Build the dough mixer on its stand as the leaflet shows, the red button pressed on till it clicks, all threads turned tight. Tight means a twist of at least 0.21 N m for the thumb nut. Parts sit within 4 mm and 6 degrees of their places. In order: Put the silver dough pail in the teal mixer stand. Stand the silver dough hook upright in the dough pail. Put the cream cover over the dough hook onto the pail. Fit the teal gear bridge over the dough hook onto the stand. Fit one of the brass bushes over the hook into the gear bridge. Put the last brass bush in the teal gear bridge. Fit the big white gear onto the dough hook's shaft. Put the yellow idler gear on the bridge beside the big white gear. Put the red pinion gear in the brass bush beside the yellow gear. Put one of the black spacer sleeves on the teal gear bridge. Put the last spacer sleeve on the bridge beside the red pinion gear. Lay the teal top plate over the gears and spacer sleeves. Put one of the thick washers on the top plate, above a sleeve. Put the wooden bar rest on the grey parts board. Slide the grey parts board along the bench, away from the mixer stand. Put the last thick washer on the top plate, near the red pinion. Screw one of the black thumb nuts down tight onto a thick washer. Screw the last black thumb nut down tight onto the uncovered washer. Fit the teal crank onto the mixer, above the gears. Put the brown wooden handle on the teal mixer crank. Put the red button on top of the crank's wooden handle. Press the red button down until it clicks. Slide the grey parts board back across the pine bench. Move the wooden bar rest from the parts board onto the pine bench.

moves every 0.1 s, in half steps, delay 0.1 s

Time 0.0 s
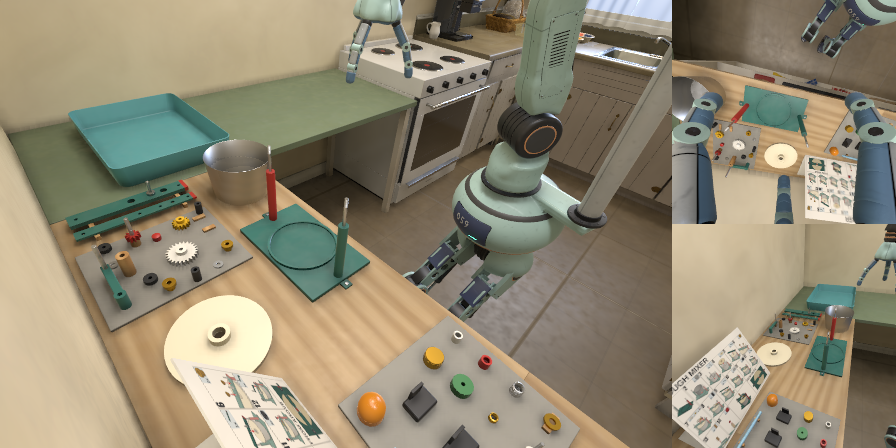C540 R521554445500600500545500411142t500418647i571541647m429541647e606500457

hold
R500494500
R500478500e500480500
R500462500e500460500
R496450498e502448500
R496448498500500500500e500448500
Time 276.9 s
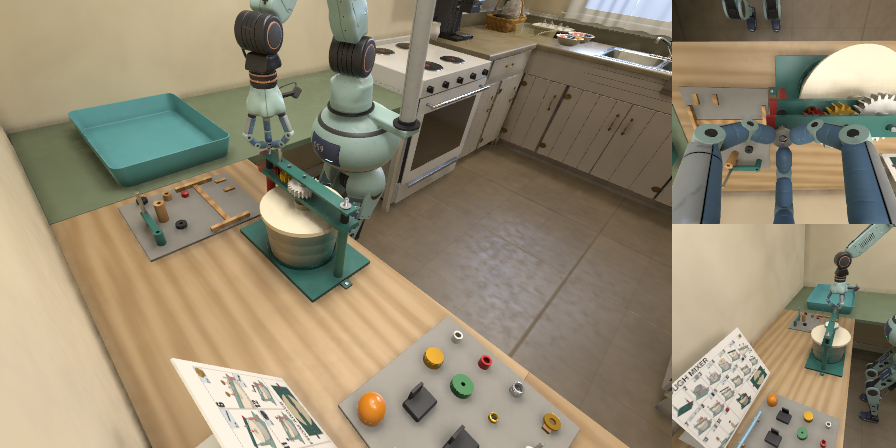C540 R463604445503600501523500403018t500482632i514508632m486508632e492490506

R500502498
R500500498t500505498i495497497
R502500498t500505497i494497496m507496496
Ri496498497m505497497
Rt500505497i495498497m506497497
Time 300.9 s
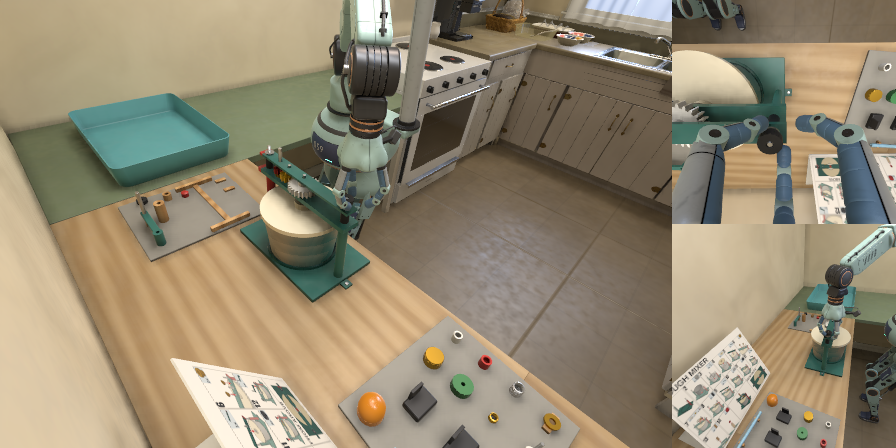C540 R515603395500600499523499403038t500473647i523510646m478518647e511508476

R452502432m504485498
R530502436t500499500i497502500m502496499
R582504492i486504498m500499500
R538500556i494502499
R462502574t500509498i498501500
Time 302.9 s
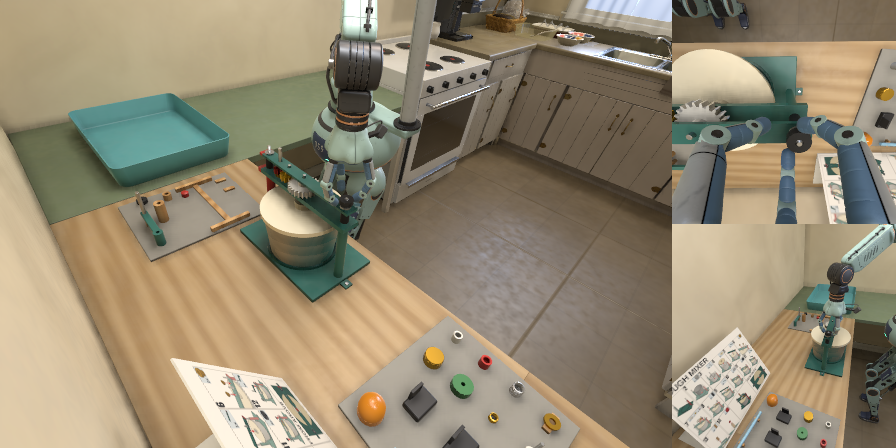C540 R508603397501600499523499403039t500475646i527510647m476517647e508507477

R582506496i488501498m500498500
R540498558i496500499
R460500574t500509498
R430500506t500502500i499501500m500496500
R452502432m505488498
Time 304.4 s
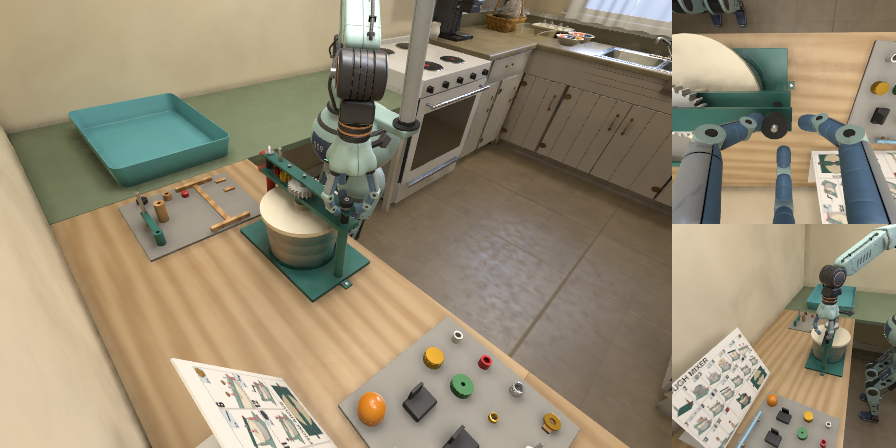C540 R514604391501600501523500403042t500467648i524512647m478512647e511511473

R458502528500472500500t500502500i499501500m501496499
R482504474502444500500m500482499
R502504464502416500500m505487497
R506502484500404502500m501494499
R502500498500436502500m499498500
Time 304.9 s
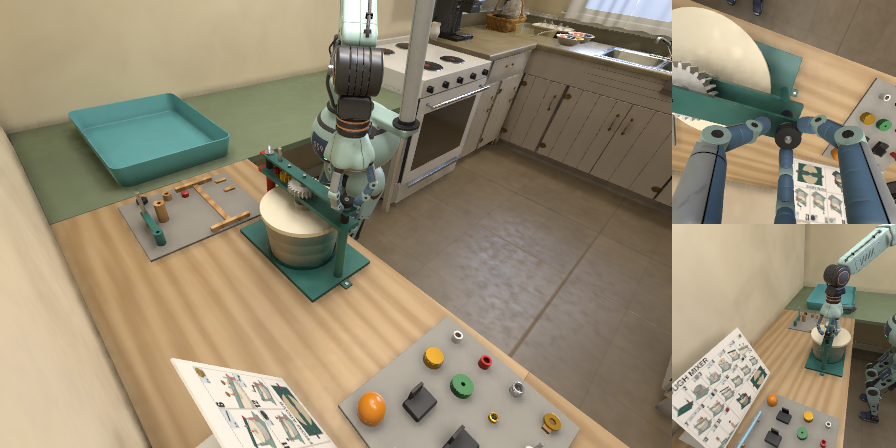C540 R510605394501600500559500420036t500474647i522513647m479515646e509509475

R498498502500478500500
hold
hold
Rt500506500i496498500m504498500
R500500500500502500500
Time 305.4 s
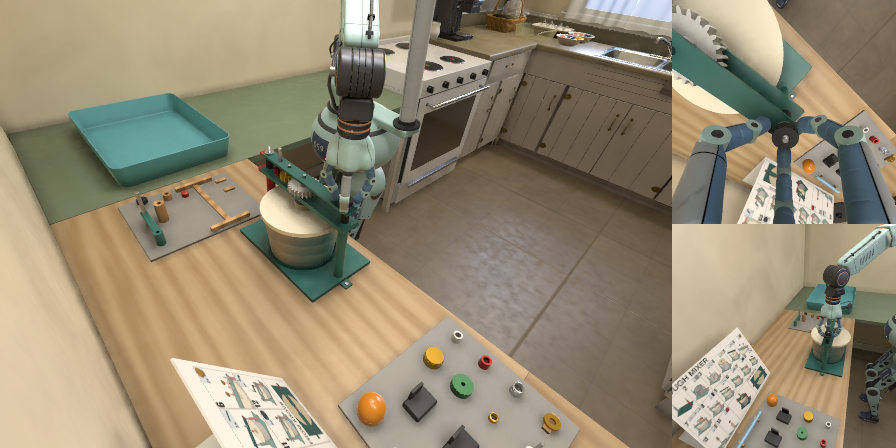C540 R511605394500600500580500440035t500474647i523513647m478513646e510510474

R500500500500504500500t500506500i496498500
Rt500506500i496498500m504498500
R500500500500502500500t500502500i499500500m501500500
R500500500500502500500t500512494i486492493m514492493
R500500500500502500500t500522487i473485482m526484482
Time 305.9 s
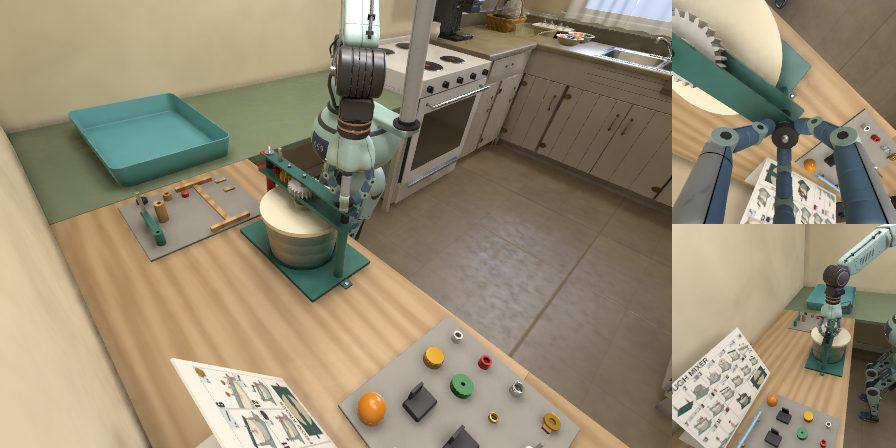C540 R511605394500600500578500438027t500480648i519511647m481511647e510510474

R502500500500504500500t500529482i465480473m534479473
R502498500500518500500t500527483m533480474
R500498498500532500500i467481475
R500498498500540500500i467482475m533482475
R502498500498544500500i465484475
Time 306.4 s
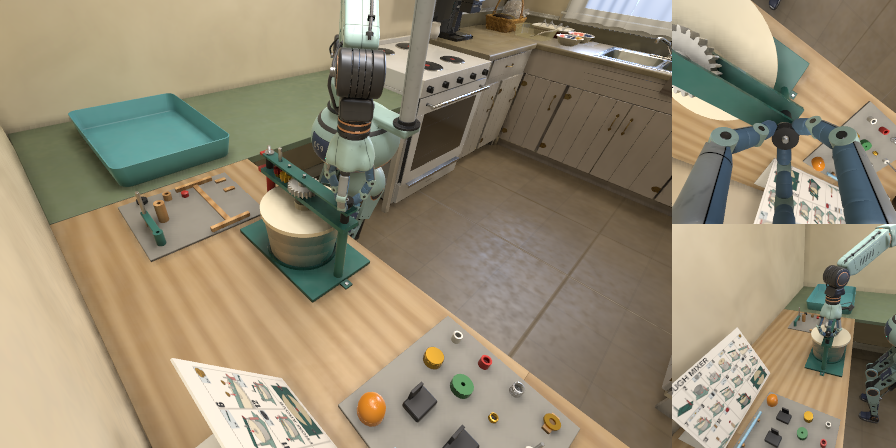C540 R510605394500600500569500428022t500483646i519508646m484510645e510510474

R502498500498546500500i464486475m530479476
R502498500500546500500i462489475m527477477
R504498500500546500500
R504498500500544500500i460493475m523474478
R504498500500534500500i459494474m523473477
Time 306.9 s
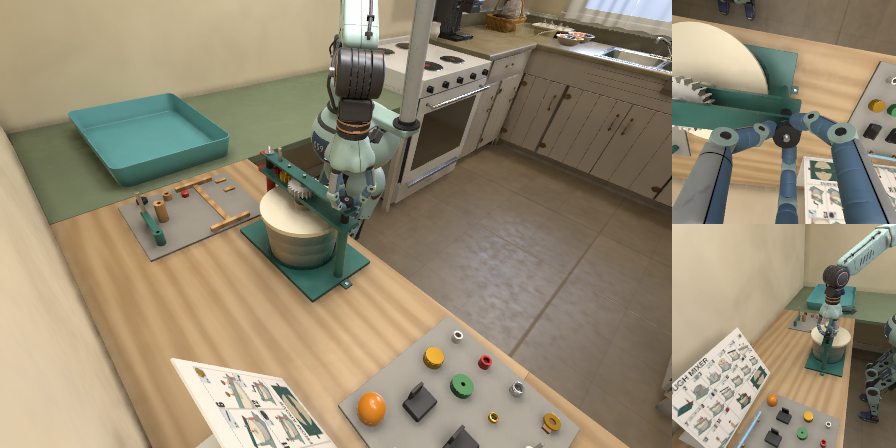C540 R510605394500600500534500406022t500483646i522503645m489514645e510510474

R504498500500524500500
R502500500500496500500t501526484i458495474m523472477
hold
Rt501526484i458496473m523471476
hold
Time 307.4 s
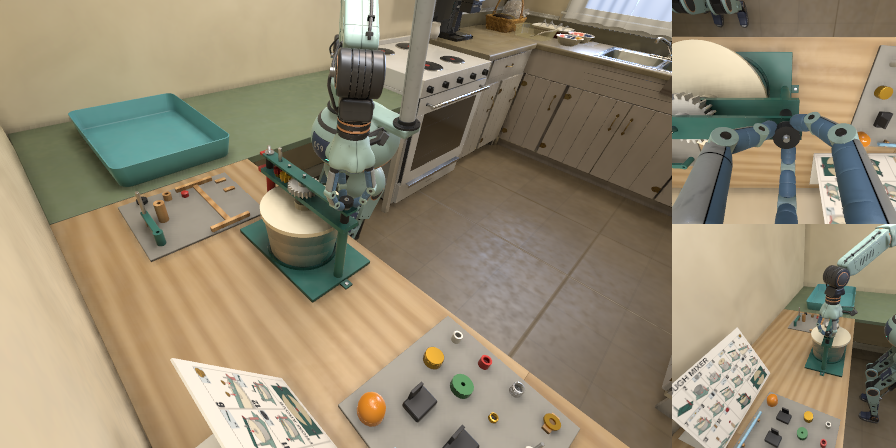C540 R510605394500600500524500403022t500483645i521504646m488513645e510510474

Rt501526484i458496473m523470476
Rt501519490i467493481m521480483
Rt500506498i490498497m506493497
R500498500t500499500i501500500m499501500
Rt500497500i502502500m497501500
R502494500t500494500i503504500m495502500
R500480500t500492500i504507500m491501501
R496464500t500493500i502508500m492500501
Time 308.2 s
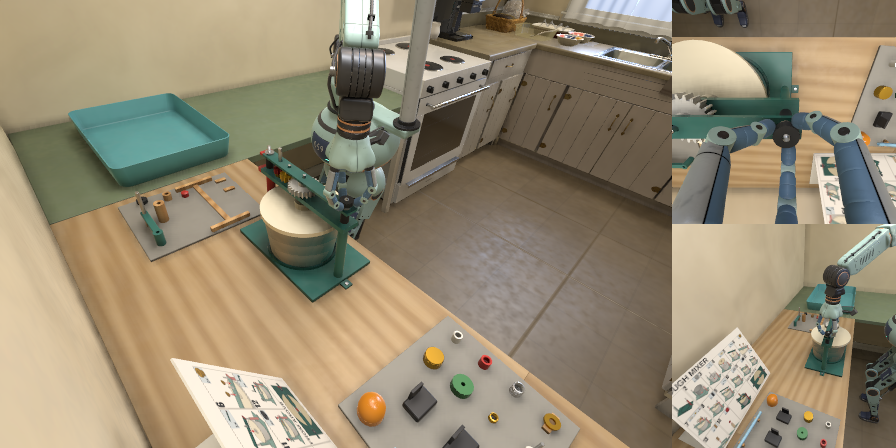C540 R510605394500600500523500403029t500479646i524506646m485515645e510509474

R488448504t500496500i499505500m494499501
R472440512i498503500
R436450528m499499500
R404472540m499499500
R390492544
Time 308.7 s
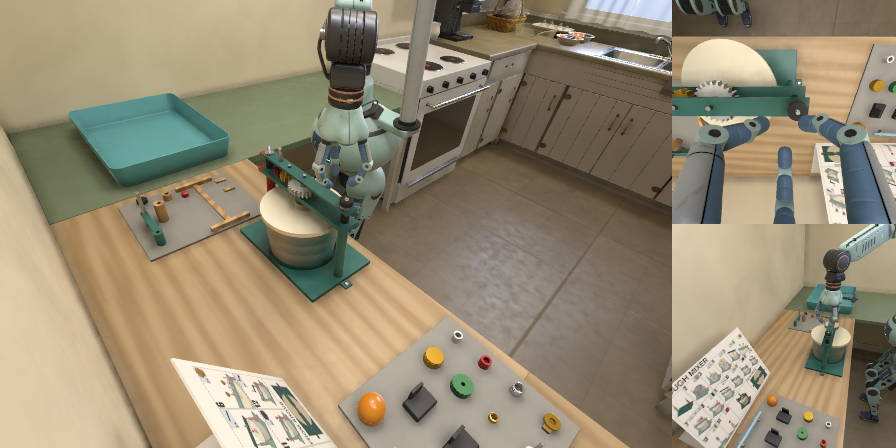C540 R503592397500600500523500403039t500473646i524513646m477514646e507504480

R388508546
R388516546
R392520546
R390522544
R390524544
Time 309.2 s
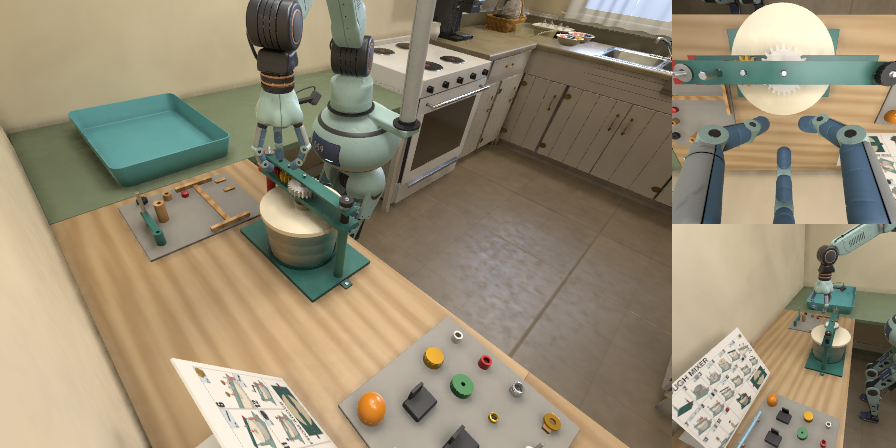C540 R473593410501600500523500403039t500473646i524513646m476514646e494500488

R392528544
R392530546
R392530546
R392530544
R392532544
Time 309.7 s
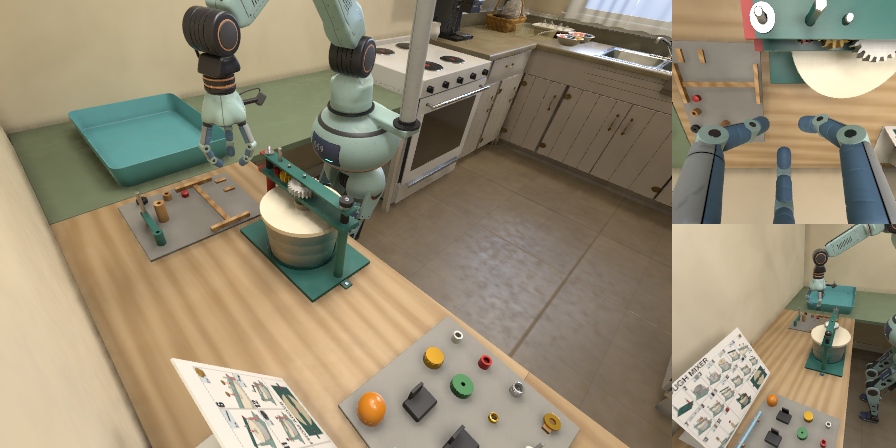C540 R442601422501600500523500403039t500473646i524513646m476514646e482503491

R392532544500502502500
R392534544
R394534544
R394536544
R394538544
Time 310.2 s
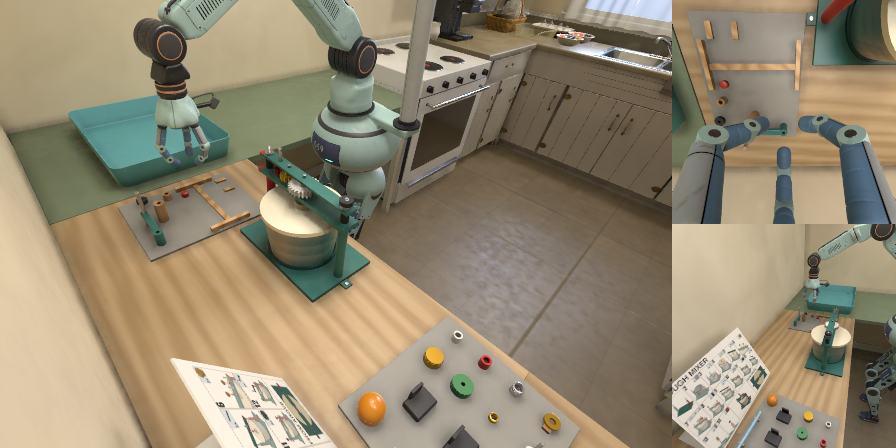C540 R413610435500600500523500403039t500473646i524513646m476514646e466511492

R396542544
R396544542
R396546542
R400552542
R406564538
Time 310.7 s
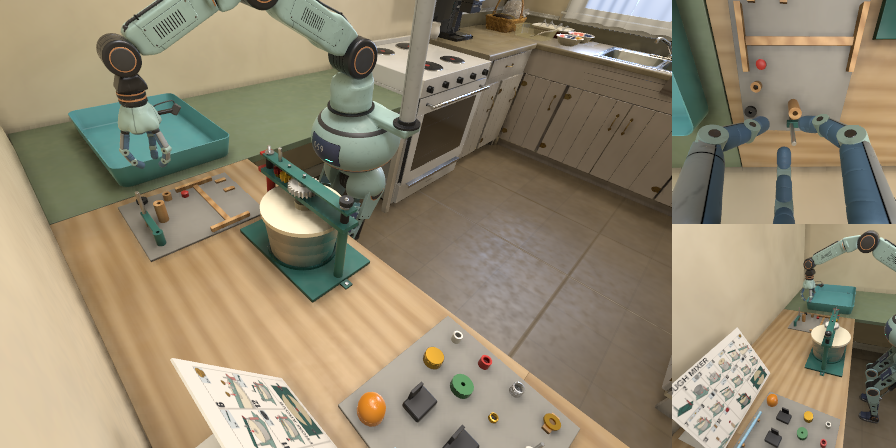C540 R384621447501600500523500403039t500473646i524513646m476514646e449528494

R418574532
R444580522
R470578512
R488562504
R496542500
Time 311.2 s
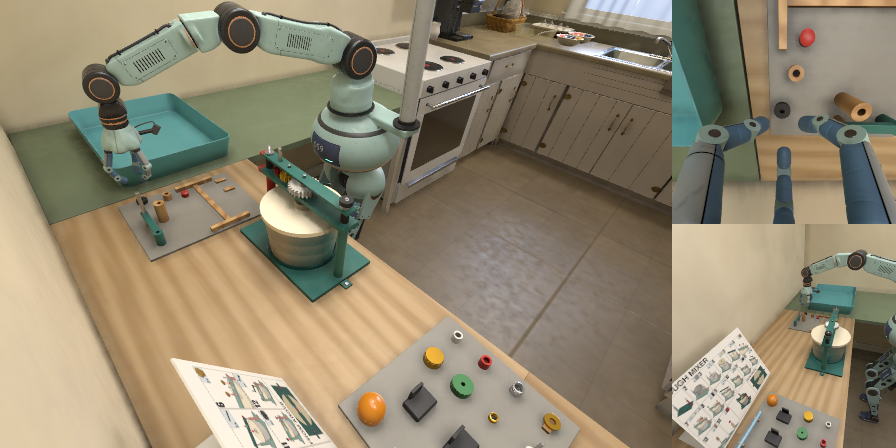C540 R365641454500600500523500403039t500473646i524513646m476514646e436552496

R500520500
hold
hold
hold
hold
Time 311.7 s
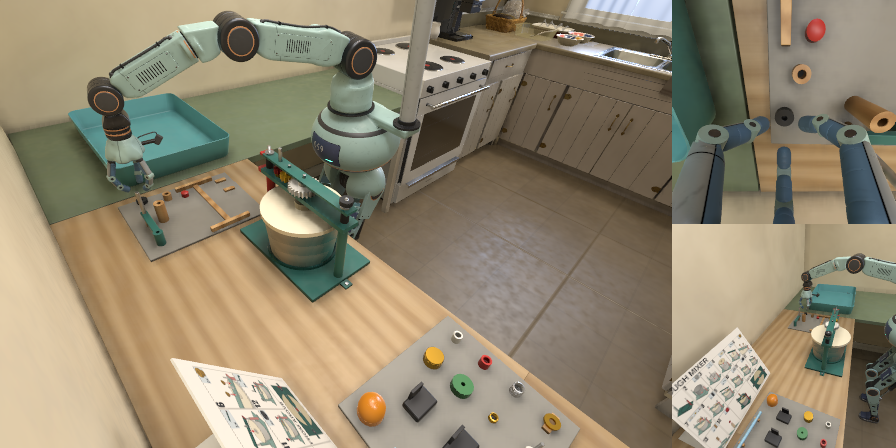C540 R365647455500600500523500403039t500473646i524513646m476514646e436556496

R498512496
R498526496
R498540496
R498546498500502500500
R500540500
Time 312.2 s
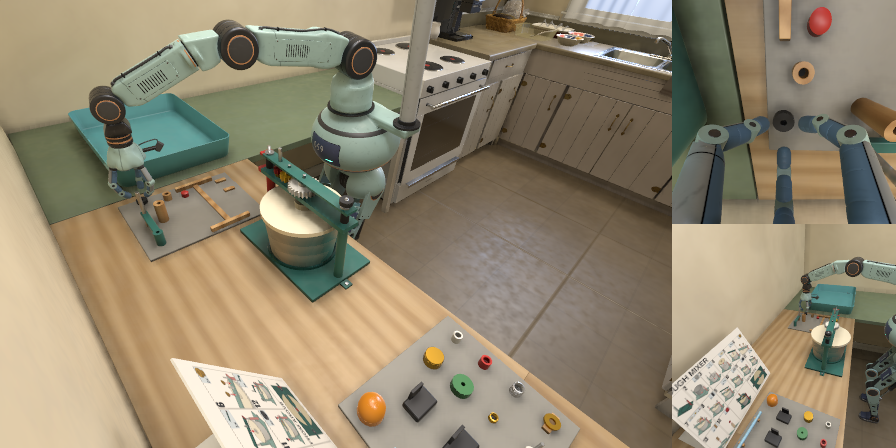C540 R364653454500600500522500403039t500473646i524513646m476514646e435561495

R500528500500500500500
R500518500
R500512500
hold
hold
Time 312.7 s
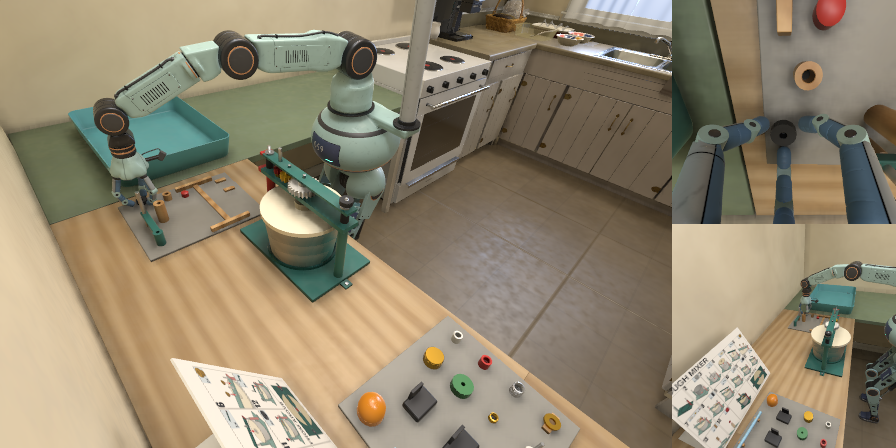C540 R364659454500600500522500402039t500473646i524513646m476514646e435567495

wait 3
Rt500504500i496499500m504498500
hold
Rt500504500m504498500
Rt500504500i497498500m504498500
Rt500504500i497498500m504498500
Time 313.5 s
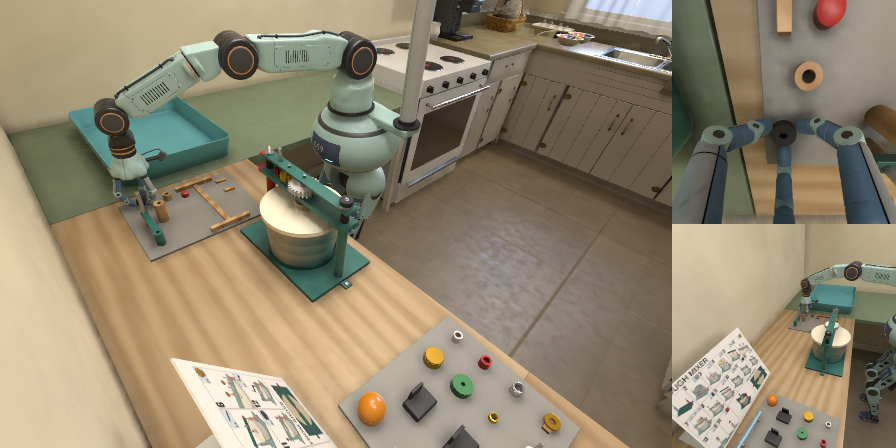C540 R364659454500600500522500402031t500477646i521512646m480512646e435567495

Rt500504500m504498500
Rt500499500i497498500m500499500
Rt500502499i497498499m503497498
Rt500508497i490494496m511493495
Rt500514494i485491492m517490491
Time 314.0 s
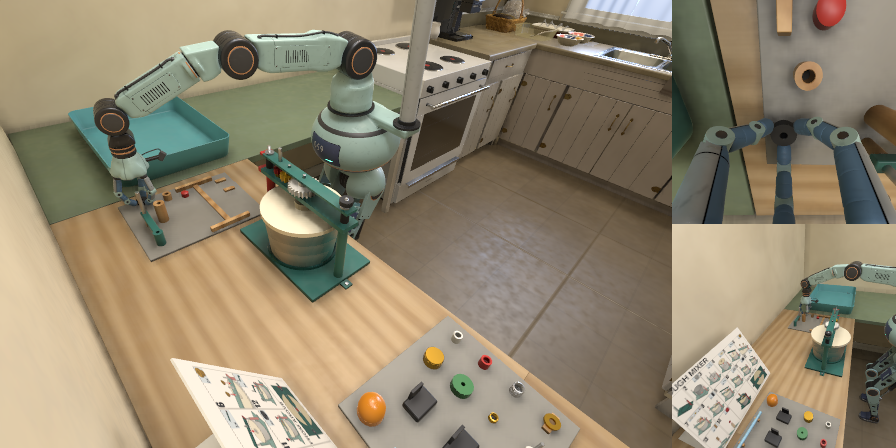C540 R364659454500600500522500402027t500478646i518511646m482510647e435567495

R500496500t500511495i488493494m514493493
R500488500i489494494
R500474500t500510496m512492494
R502458498
R510436498500498500500
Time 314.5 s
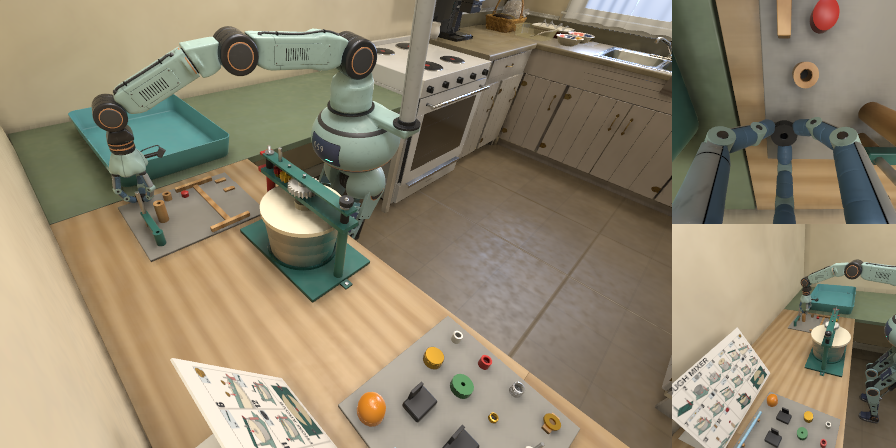C540 R364655454500600500522500402024t500480646i517510646m483511646e435564495

R524420498500494500500
R544408494500490500500t500511495i488493494m513491493
R566406492502488498500
R580408490502486498500t500512495i487492493m515490492
R588414488500484500500t500514494i485491492m517489491
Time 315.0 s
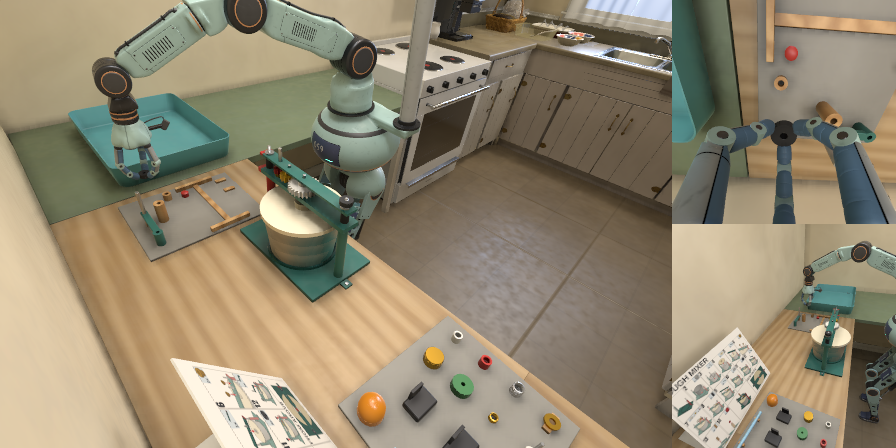C540 R378630452500600500531500405024t500480646i517510646m483510646e445533496

R596418488500484500500t500515493i484491491m518489490
R598422488502486498500
R600426486502486498500
R602428486500486498500
R604430486500488498500
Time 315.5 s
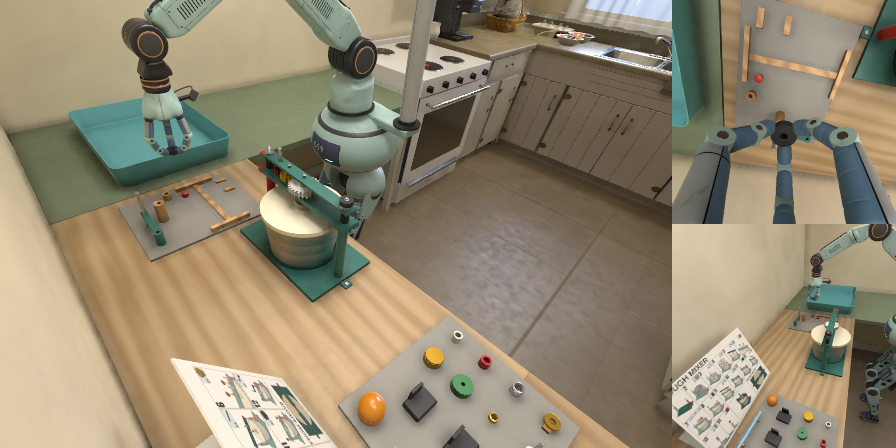C540 R405609449499600500544500410023t500480646i517510645m483510646e464507499

R604430486500488498500
R606432486500486498500
R606434486502484498500
R606436486502484498500m517488490
R608438484500486498500
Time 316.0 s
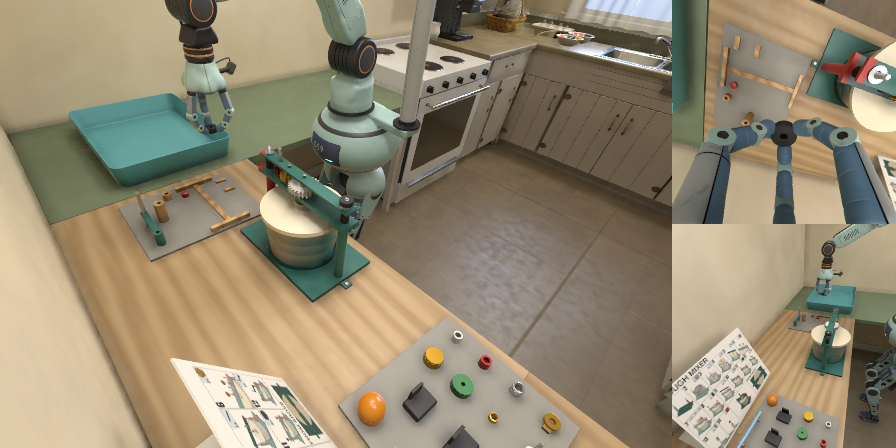C540 R431592446499600500554501416023t500480646i517510645m483510646e480494505

R612448484500484498500
R618460484502480496500
R600494486500482496500
R566540490500486498500
R534562494t500512495i488492494m514489492
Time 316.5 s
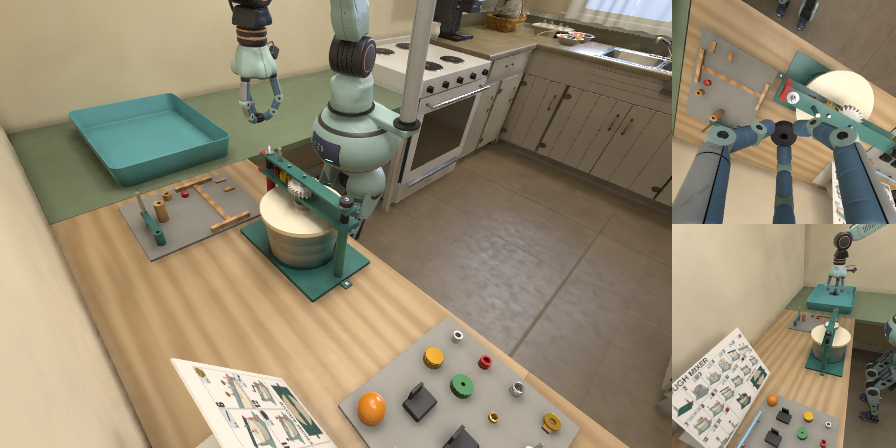C540 R460584442500600500566500425023t500480646i517510645m483510646e495486513

R512554496t500511495i490493495m512490493
R502532500t500512495i488492494m514489492
Rt500510496i490494496m512491494
R500502500
Ri490494495
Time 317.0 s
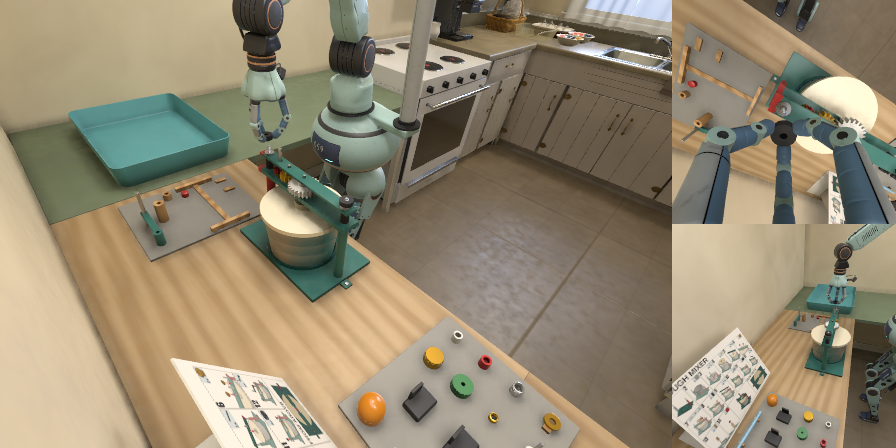C540 R462594442500600500568500427024t500479646i517510646m483510646e495488509

R500500498500498500500
hold
hold
R500500502
R500504504
R500508504
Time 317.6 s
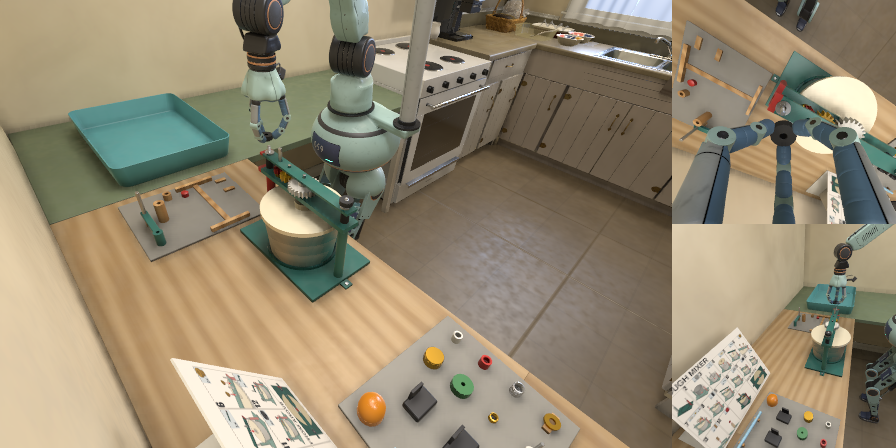C540 R462594442500600500569500427024t500479646i517510646m483510646e494488509

R502508506
R502508506498502502500
R502510506
R502510506
R500510506
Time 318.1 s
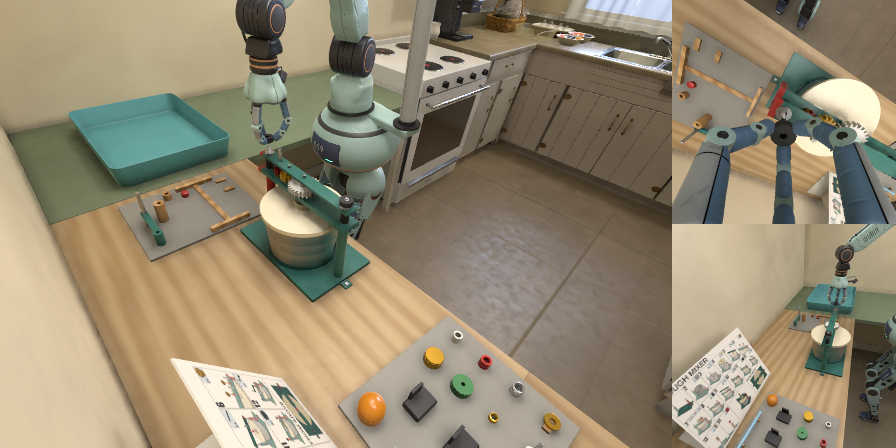C540 R463597443499600499568500427024t500479646i517510646m483510646e495488510

R500510506
R502510504
R500508502t500511495i491493495
R500508500
R500510500
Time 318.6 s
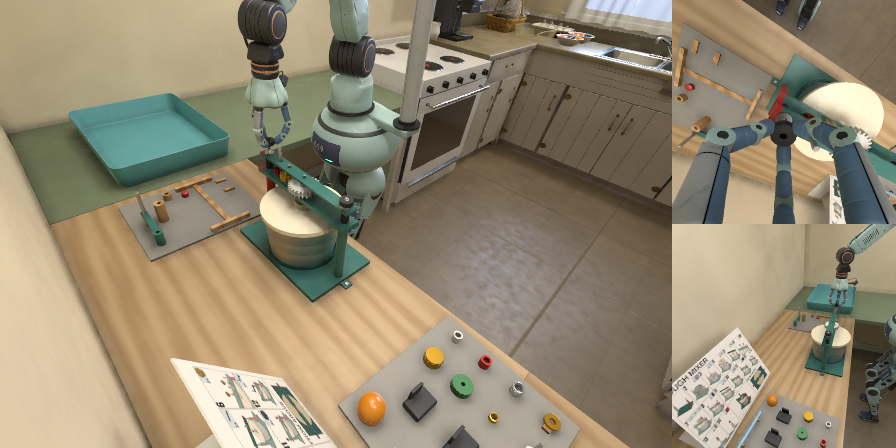C540 R463599445499600499568500427024t500479646i517510646m483510646e494488509

R500510500
R500510500
R500510500
R500510500
R500508500
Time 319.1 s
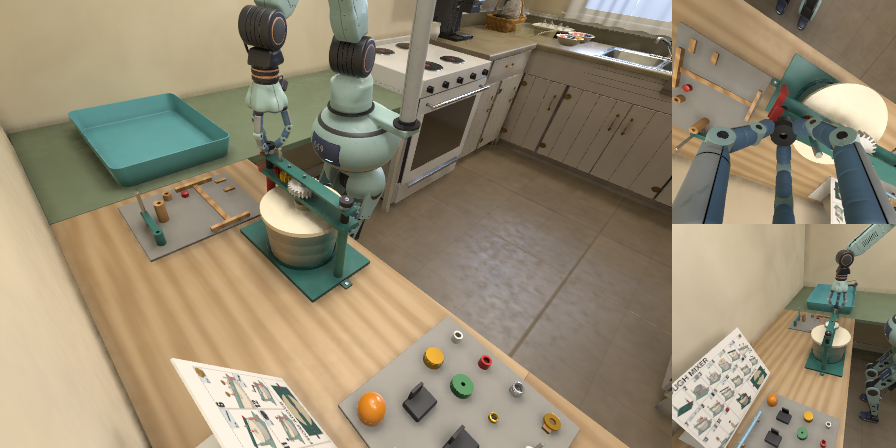C540 R463602444499600499568500427024t500479646i517509646m483510646e494488508

hold
R500500500t500513494i489493494m513490492
Ri488492494m514490492
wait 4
R476500526500498500500t500510496i491494496m511492495
R456500538t500503499i497498499m504497499
R474502486502498498500t500494502i500496499m500496499
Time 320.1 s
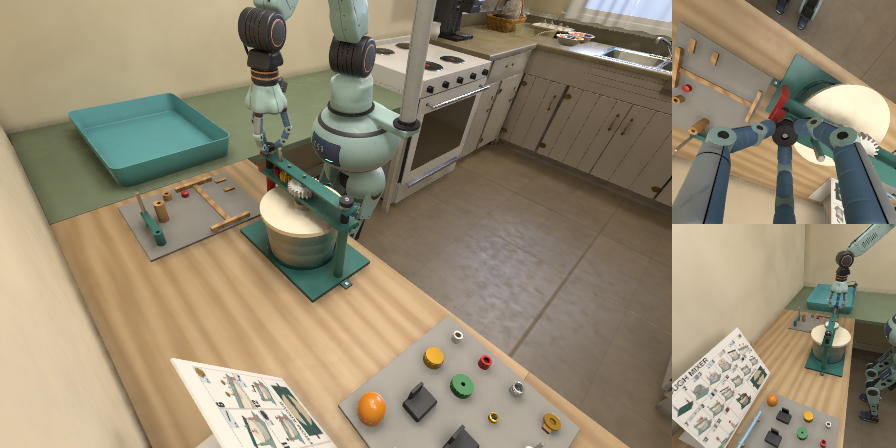C540 R462603446499600499568500427025t500484644i518514647m482514647e493488509

R508504430t500489503i498492498m499498499
R554502462t500492501i495499497m495503500
R572502534i489502497
R508502570t500503499i497500499
R432498544t500508498
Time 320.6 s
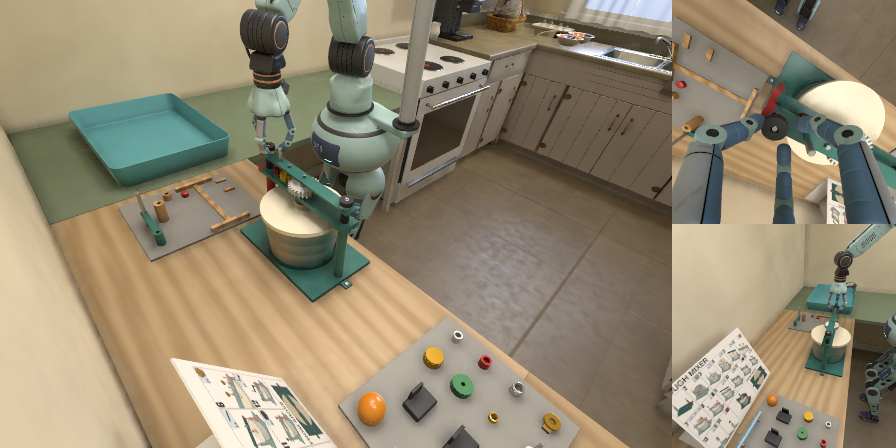C540 R467603444500600500569500428037t500469648i522511646m480511646e495488508

R438502470t500502500m500496499
R494504418502502500500m503484498
R556500462t500499500m501495499
R574502536i486504498
R506502570i494501499
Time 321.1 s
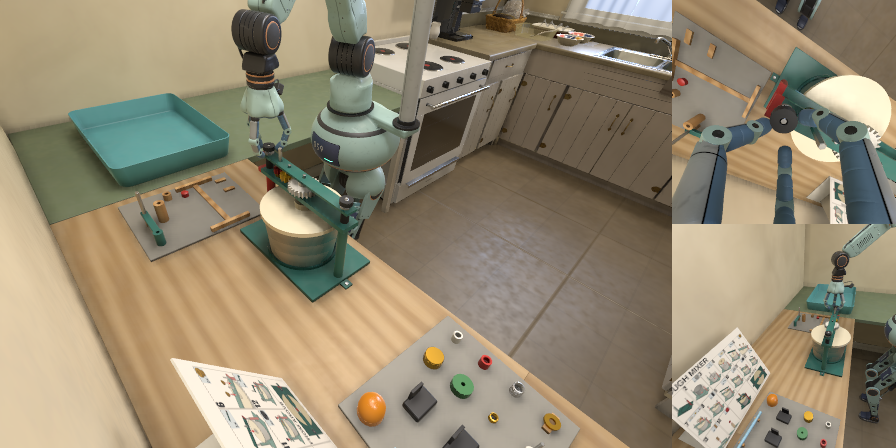C540 R463603440500600500569500428039t500471647i526511647m478513646e493490505

R428500542t500508498i498501500
R438502468t500502499i499501500m501495499
R496502418t500501500m504486498
R558500462t500499501i497502500
R574502534i486504499m500498500
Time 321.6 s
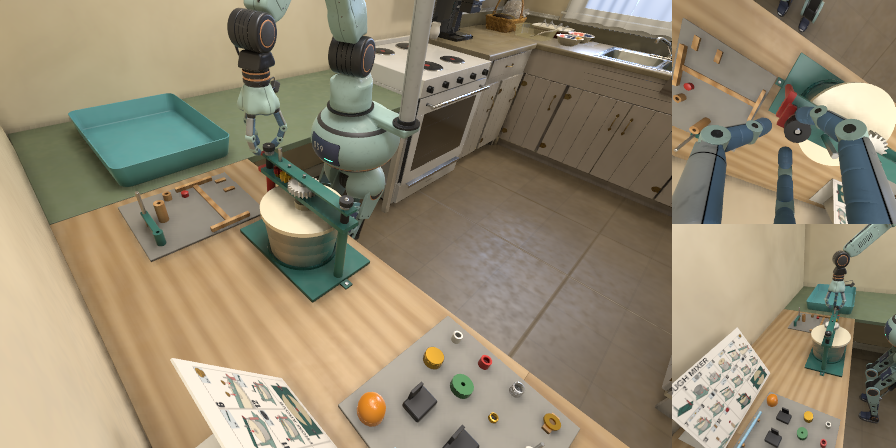C540 R460603442501600501569500428042t500475646i536505647m478514646e491491504

R506502568i494502499
R430500544t500508498i498501500
R438502468t500502499m501495499
R494504418m504485498
R556500462i497502500m502496499
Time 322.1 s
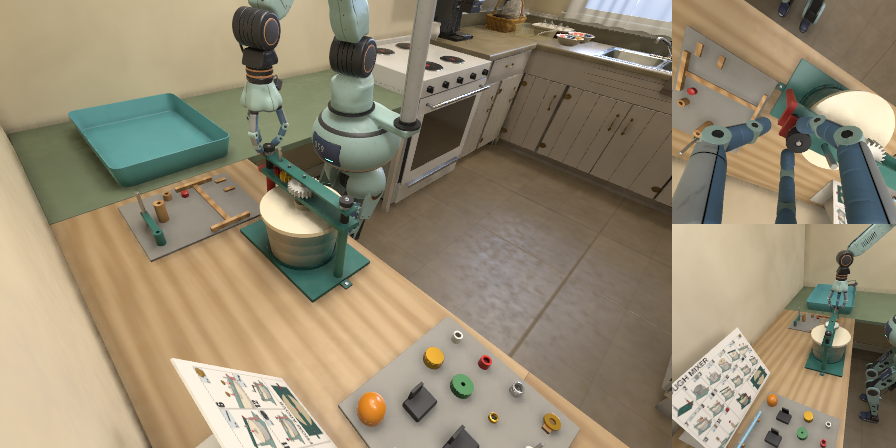C540 R459603446500600500569500427039t500475646i526510647m476516647e492489507

R574502538i487503498
R506500570i495501499
R428500542t500508498
R436502468t500502499i499502500m501495499
R494502418t500500501m504485498
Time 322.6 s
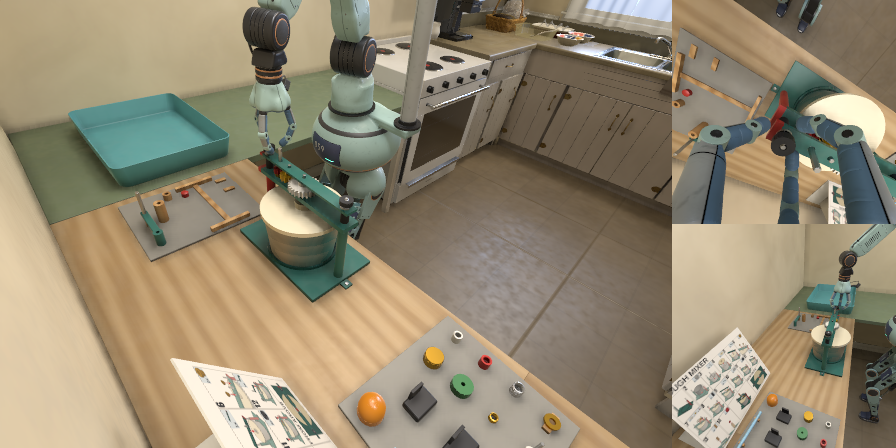C540 R462603449500600499569500428042t500474646i522512646m475526648e493488510

R558500462t500499501i496502500m502496500
R574502536i487502498
R506502570i495501499
R428500544t500508498i498501500
R438502468t500502499m501495499
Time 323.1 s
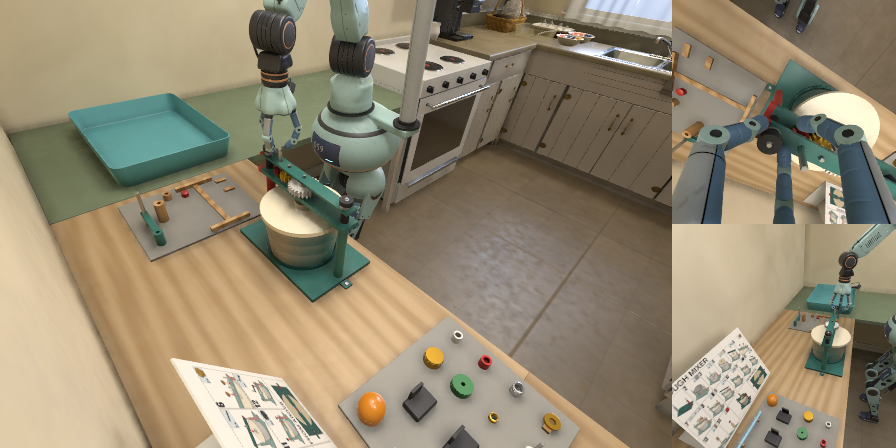C540 R466603448499600499569500428039t500472647i523511646m478519648e495487510

R496504418m503485497
R556500462i496502500m501495499
R572502538i488501498m500499500
R506500570i496501499
R430500544t500508498
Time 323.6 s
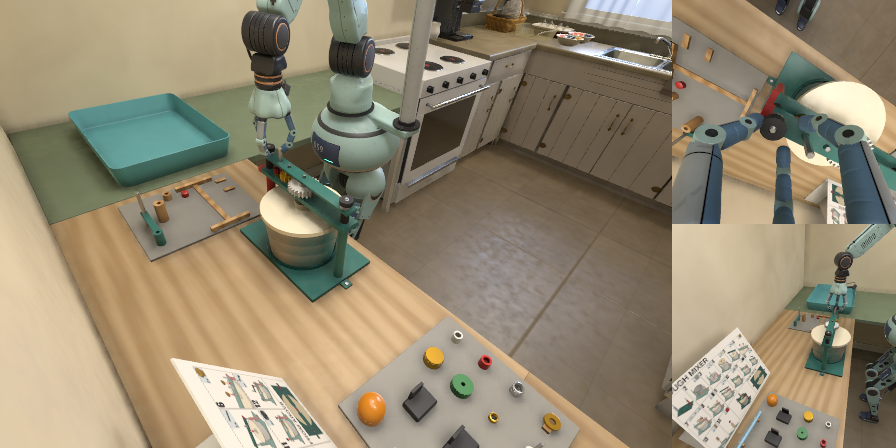C540 R467604444500600500569501428040t500468648i524512647m477512647e495488508

R438502468t500502500m501495499
R492504418m506488498
R556500462i496502500m502495499
R574502538t500499500i488501499m500498500
R506500572i496500499
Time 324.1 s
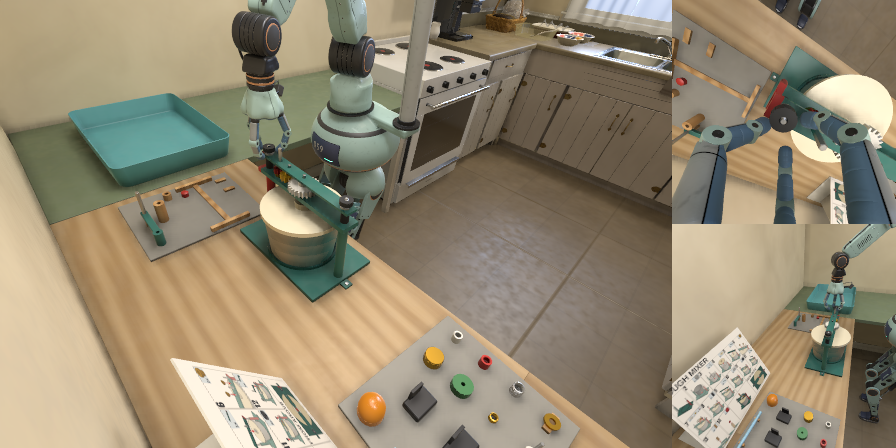C540 R463604440500600500569500428041t500470648i526513647m479514647e493490505

R428498544t500508498
R436502468t500502499i500501500m501495499
R494504416m504485497
R556502462i497502500m502495499
R574502538i488502498
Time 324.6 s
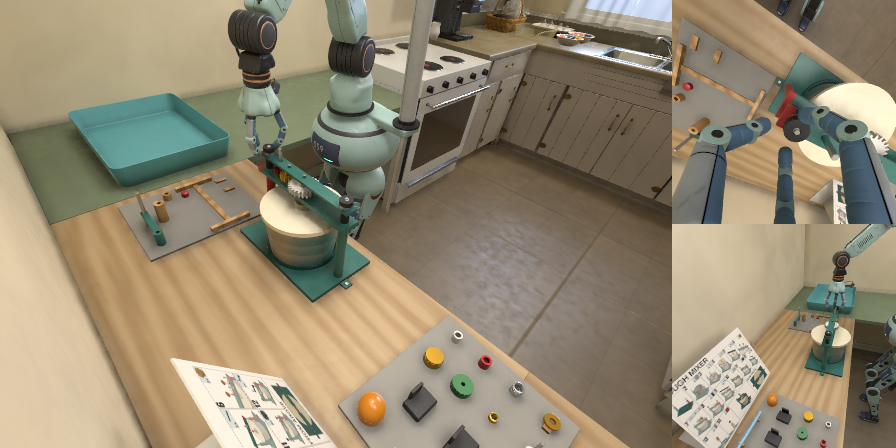C540 R460604441501600500569500428043t500475646i535509648m477514647e491491504

R506500570i495500499m500500501
R428500544t500508498m500501500
R438502468t500502500i499501500m501495499
R494502418m504485497
R556500462t500499501i497502500m502495499
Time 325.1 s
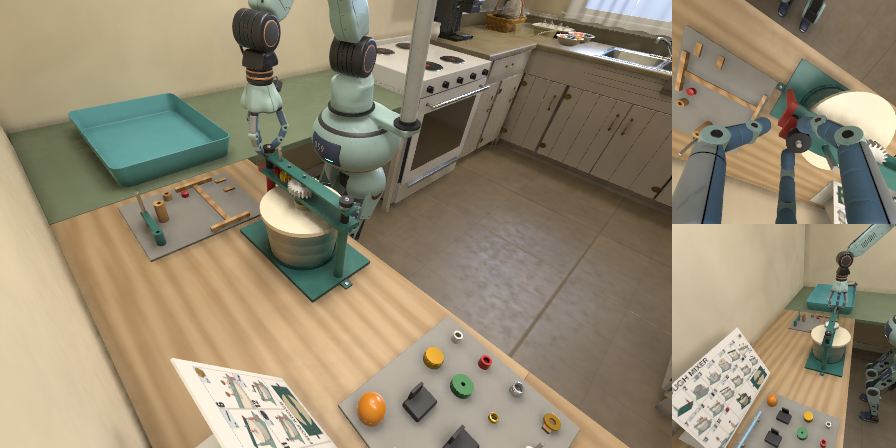C540 R459604446500600500569500427039t500475646i526510647m476517647e492489507

R574502536t500499500i488502499m500498500
R506502570i495501499
R430498550498496500500t500509498
R448502502500472500500t500502500i499501500m501495500
R502506470502444500500m503484498
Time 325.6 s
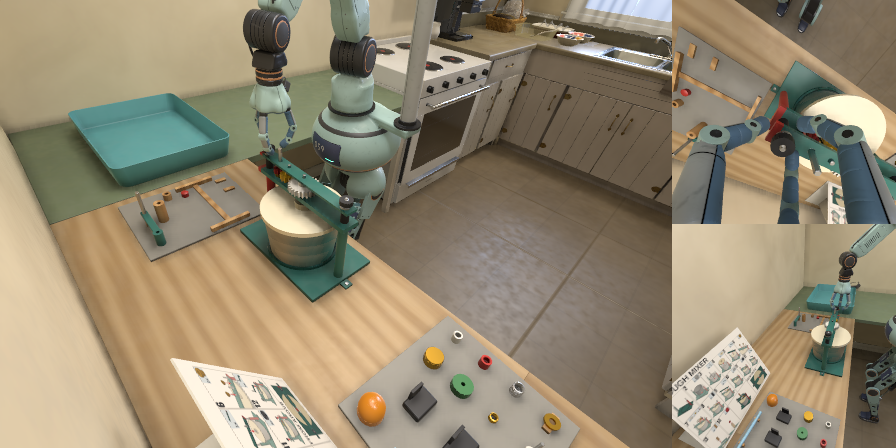C540 R460604449500600499572500431043t500474647i522513646m475527648e493488509

R524504472502416500500m505490497
R514502488500404502500m501496499
R502498498500436500500m499499500
R498498500500476500500
R498500500
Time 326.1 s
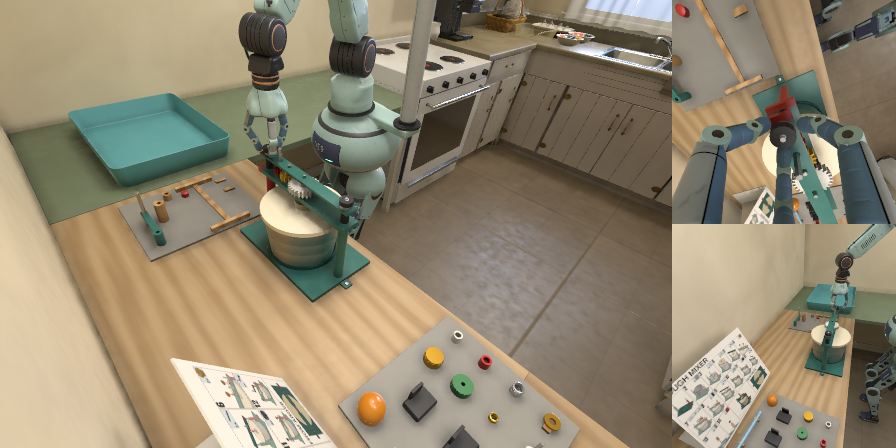C540 R463605445500600500599500488035t500474647i523513647m478512646e493489507

hold
Rt500506500i495498500m503498501
R500500500500502500500
Rt500506500i495498500m504498500
R500500500500502500500i495497500m505497500
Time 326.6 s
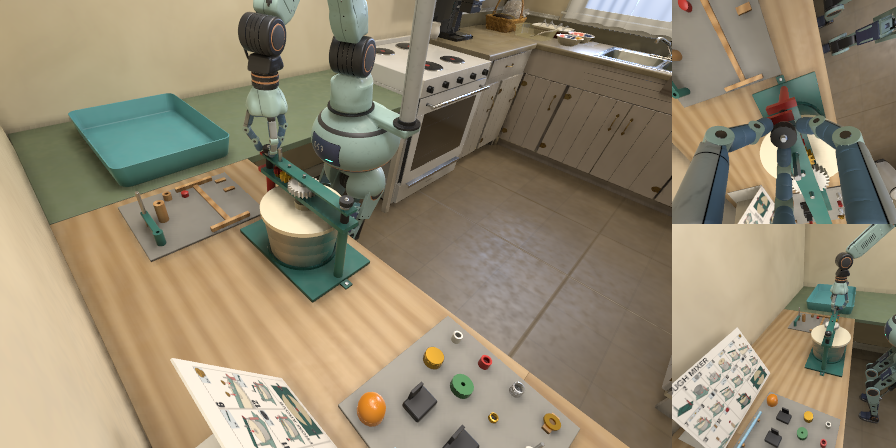C540 R463605445500600500599500488030t500478647i520512647m479512647e493489507

R500500500500504500500t500500499i499499500m505497500
Rt500507497i492495496m508495496
R500502500500502500500t500519491i479488487m521488487
R500500500500502500500t500524488i473485482m526485482
R500500500500504500500i474486483
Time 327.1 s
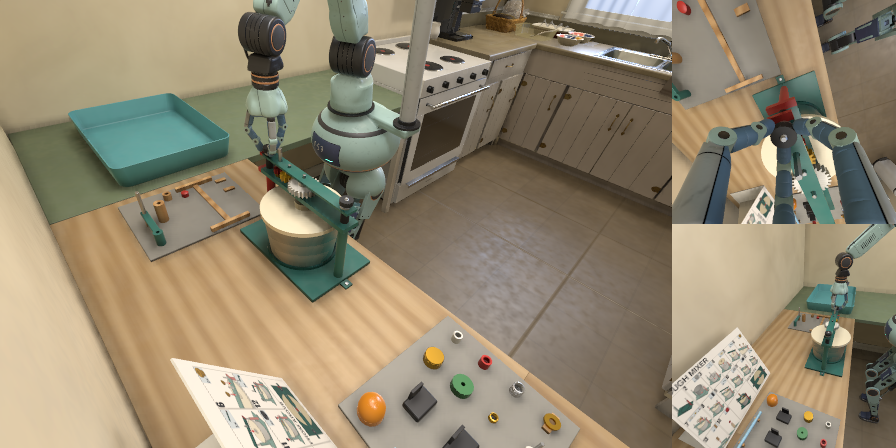C540 R463605445500600500599500486024t500480647i518510646m482510647e493489507

R500500500500518500500t500521489
R500498500500532500500
R500498500500542500500t500522488i472486482m525484482
R500498502500548500500t500525486i468486478m527481479
R502498502500548500500t500527484i464486475m528478477
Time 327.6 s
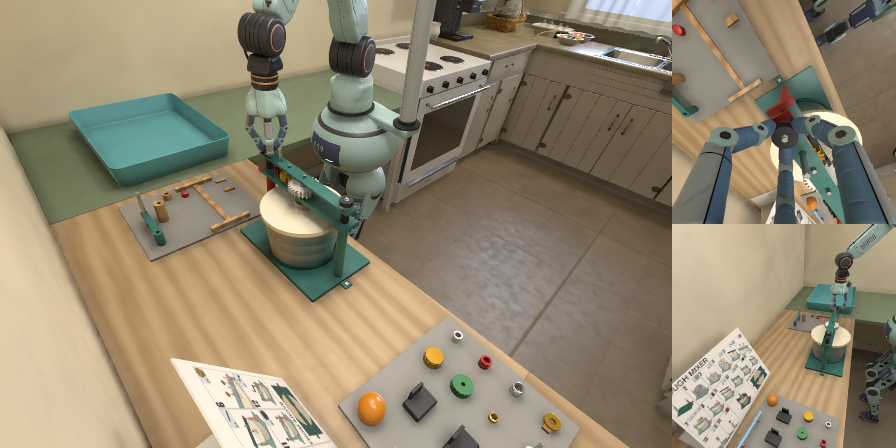C540 R463605445500600500594500465023t500482646i519507646m485512646e493489507

R502498502500546500500t500528483i462486473m529476475
R502498502500536498500i461487473
R502498502498524498500
R502498502498518500500i461488473m528475475
R502500500500494500500
